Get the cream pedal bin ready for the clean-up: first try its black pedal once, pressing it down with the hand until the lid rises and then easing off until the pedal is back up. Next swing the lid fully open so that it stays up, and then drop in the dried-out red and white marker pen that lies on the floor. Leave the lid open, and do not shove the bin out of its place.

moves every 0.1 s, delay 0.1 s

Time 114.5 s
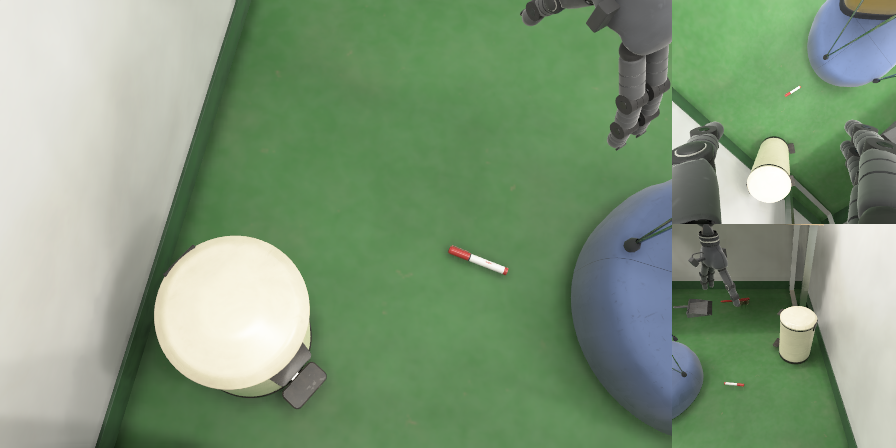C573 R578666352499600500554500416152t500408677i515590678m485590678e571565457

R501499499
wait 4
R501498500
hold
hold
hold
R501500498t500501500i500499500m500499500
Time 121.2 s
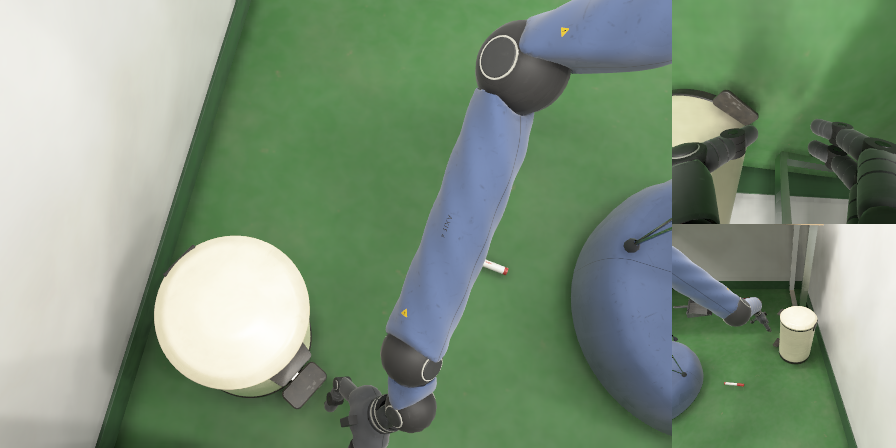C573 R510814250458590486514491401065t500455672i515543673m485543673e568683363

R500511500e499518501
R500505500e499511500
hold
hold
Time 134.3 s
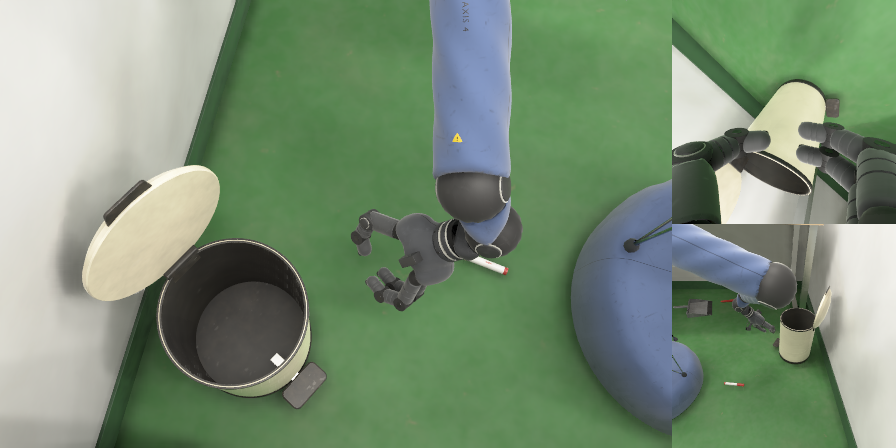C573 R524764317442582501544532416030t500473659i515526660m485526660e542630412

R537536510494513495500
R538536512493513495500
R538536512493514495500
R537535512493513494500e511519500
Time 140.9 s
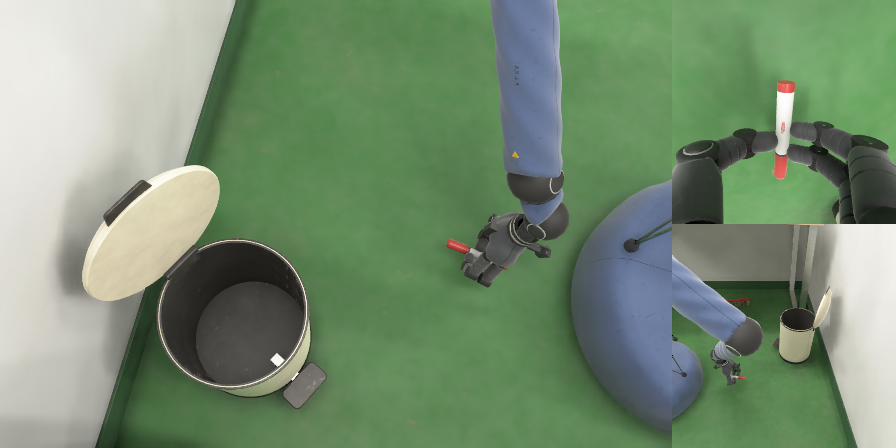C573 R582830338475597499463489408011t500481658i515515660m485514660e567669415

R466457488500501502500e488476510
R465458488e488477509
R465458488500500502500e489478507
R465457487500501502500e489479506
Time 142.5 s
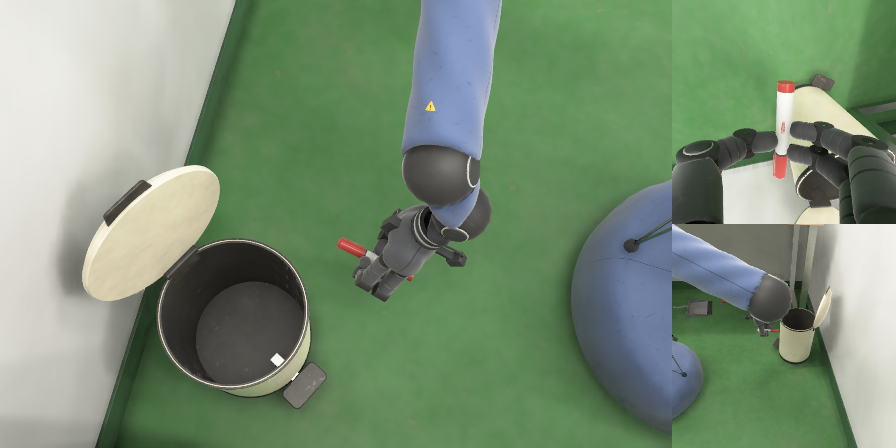C573 R522758317464593497462483409011t500482658i515515660m485514660e548633421

R457471485500501502500e489490488
R454476484500501502500
R452481483
R451489483500500502500
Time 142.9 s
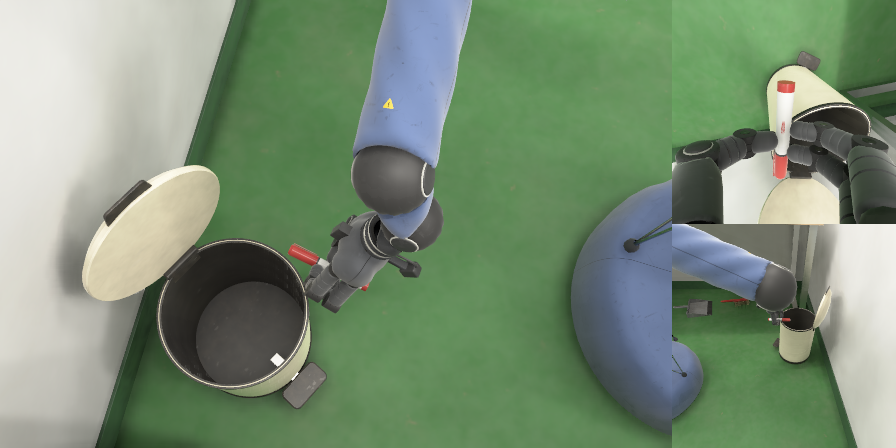C573 R502747310461592497462481410011t500482658i515515660m485514660e544629416

R450495483500500503500
R450500483e490503477
R453505484500500502500e491505476
R459515486e493509476
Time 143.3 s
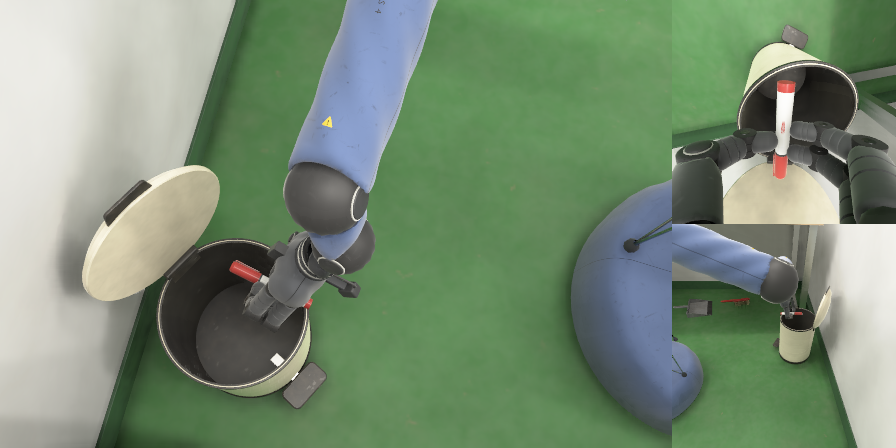C573 R480746302460591498462481410011t500482658i515515660m485514660e539629407

R467525489499500502500e496513478
R476532493
R486535495
R493536497
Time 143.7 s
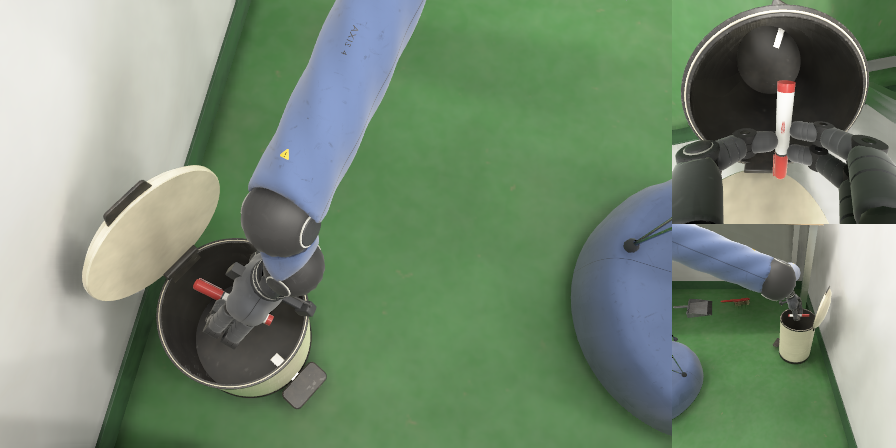C573 R467758298459591498462480410011t500482658i515515660m485514660e537634397

R496535499
R498530499m500494497
R499522500500500501500e501509490
R500511500e500505493
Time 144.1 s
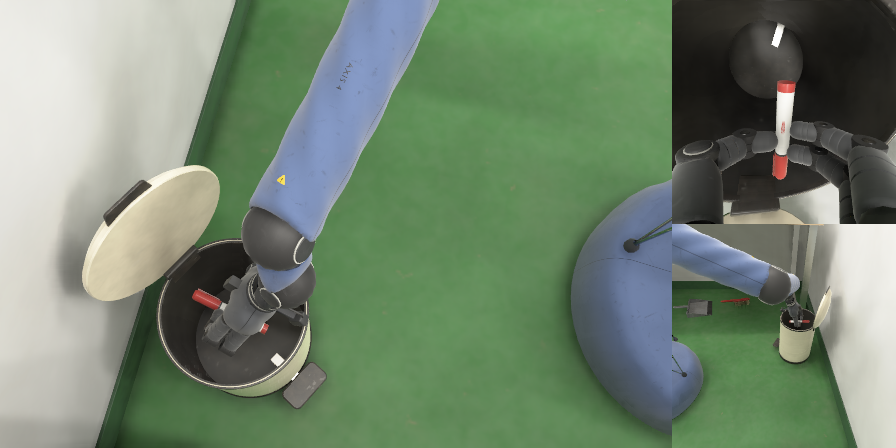C573 R464773297458591498462480410010t500481658i515515660m485514660e538642391

hold
R502499501
hold
hold
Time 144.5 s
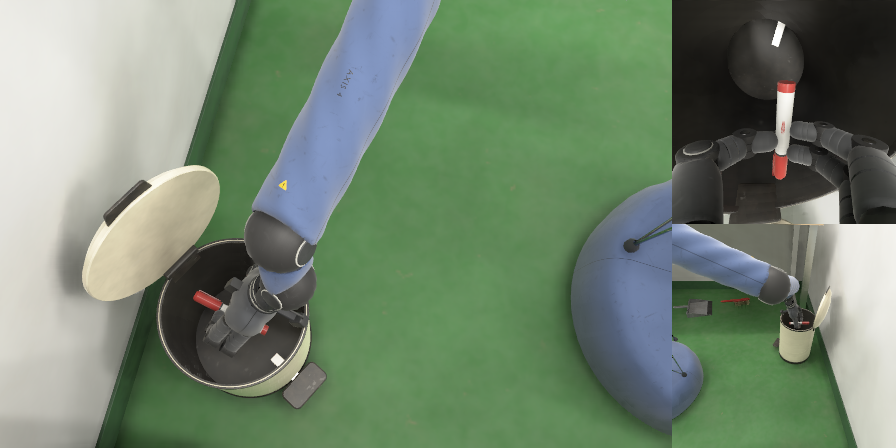C573 R464775297458591498462480410010t500481658i515515660m485514660e538643389

hold
R501498500
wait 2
R501496500t500503499i500497499m500497498
R501494500t500501500i500499500m500499500
R501494500t500498500i500502500m500502500
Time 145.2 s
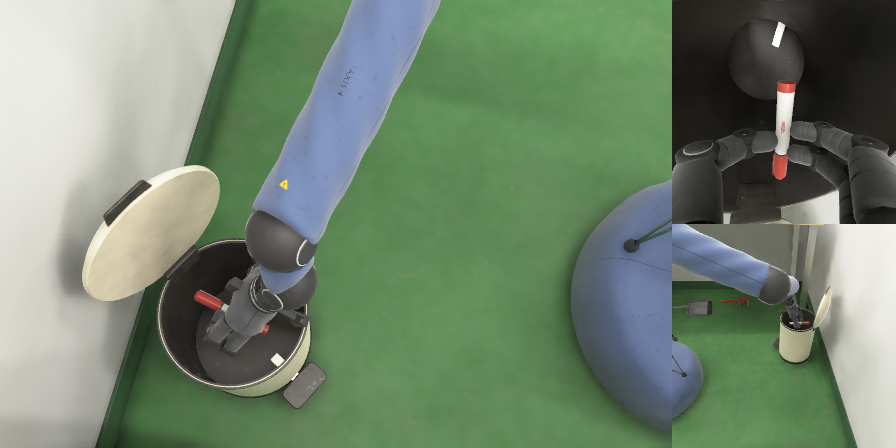C573 R464774297458591498462480410011t500481658i515515660m485514660e538642390

R501495499t500497500i500503500m500503500
R500495499t500496500i500504500m500504500
R500495499t500492500i500508500m500510500
R500495500t500486501i500516500m500517500
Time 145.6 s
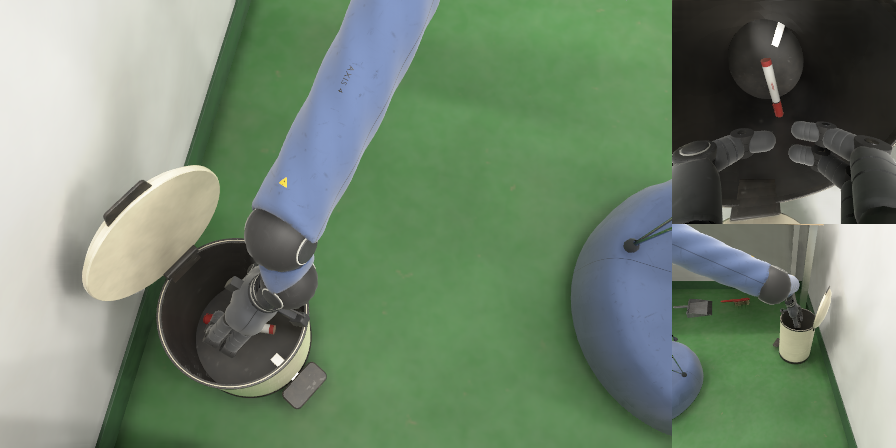C573 R464773297458591497462480410017t500478659i515519660m485517660e538642390

R501495500t500484507i500522511m500523511
R501495500t500478517i500527518m500527518
R501494500t500481516
R502487500
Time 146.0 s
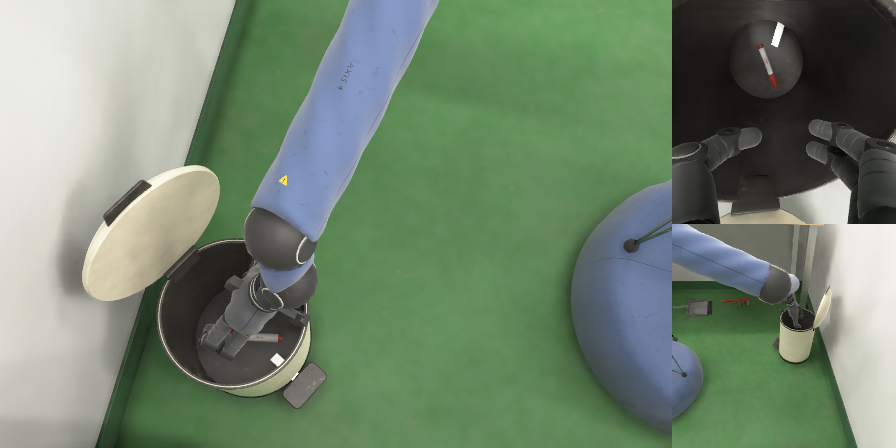C573 R465771297458591497462480410066t500457670i515545674m485545674e538641391

R504479500
R509467499
R514458499500500501500e497482513
R523456498499500502500
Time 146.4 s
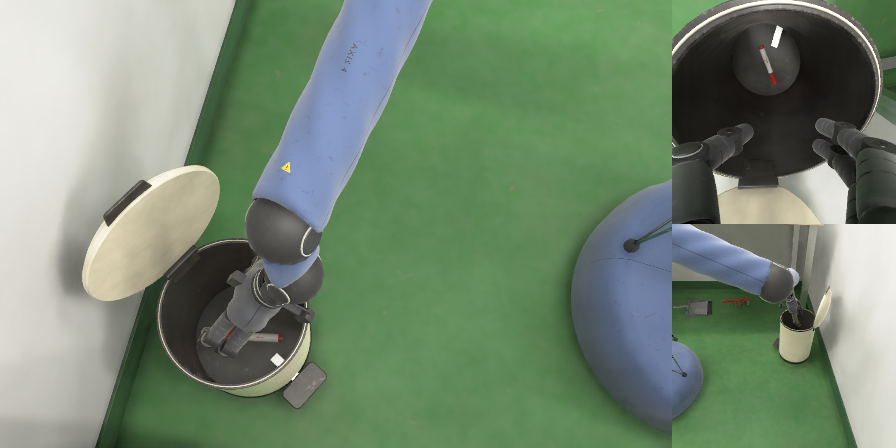C573 R467760297457590497462479410080t500448677i515551678m485551678e538638394

R531458497499501503500
R541465496499500503500
R546471496499500504500
R550475496499500505500
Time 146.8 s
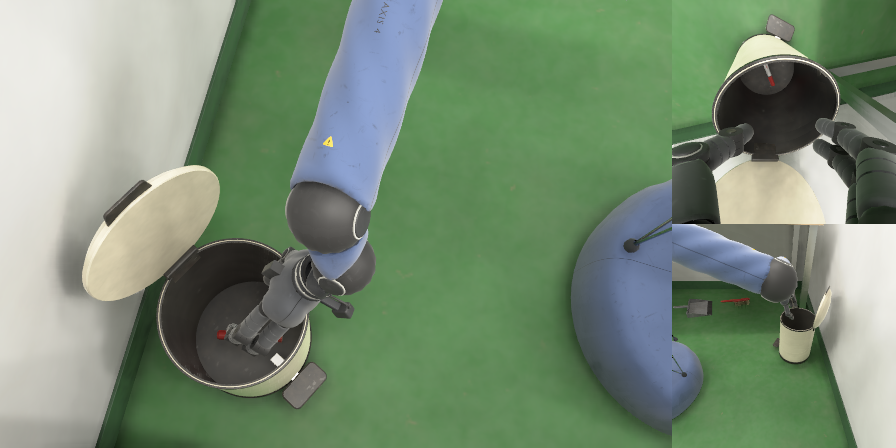C573 R482744295453588495463475410080t500448676i515551678m485551678e538631403

R549477496499500505500e503498508
R547478495498500505500e502498504
R543479496498501505500
R534484497
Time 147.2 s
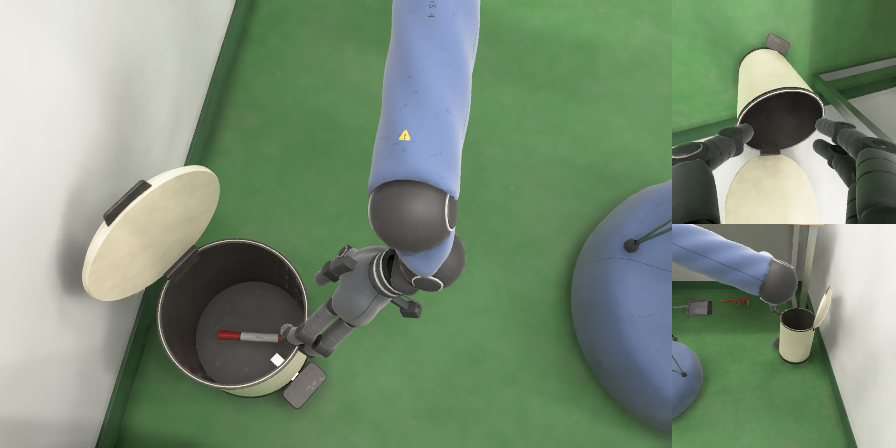C573 R502734294446584492465469411080t500448676i515551678m485551678e540630407

R523489498500500502500
R512494499
hold
hold
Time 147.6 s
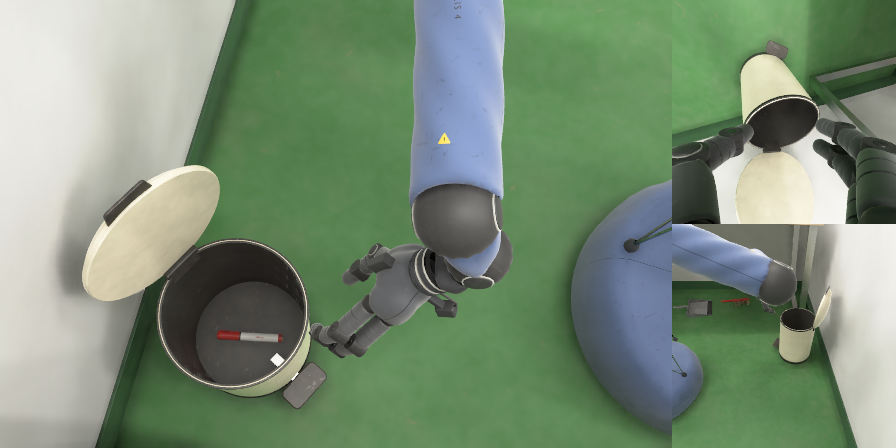C573 R510730294444582492466468412080t500448676i515551678m485551678e540631407

hold
hold
hold
hold
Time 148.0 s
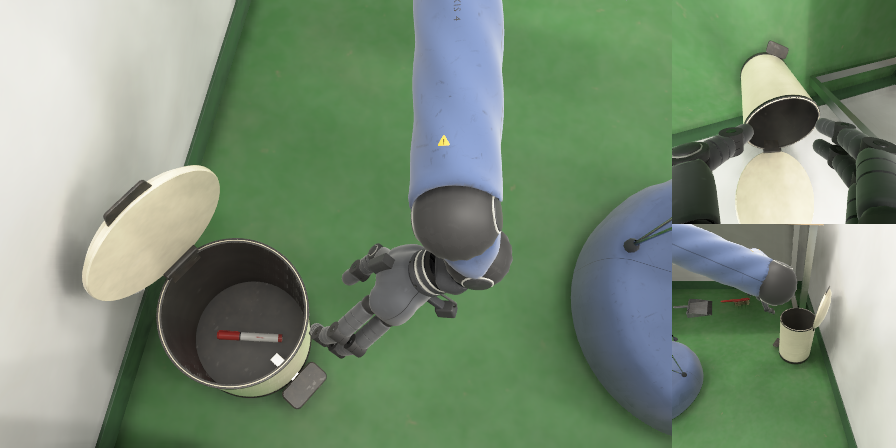C573 R510731294444582492466468411080t500448676i515551678m485551678e540631407

hold
hold
hold
hold
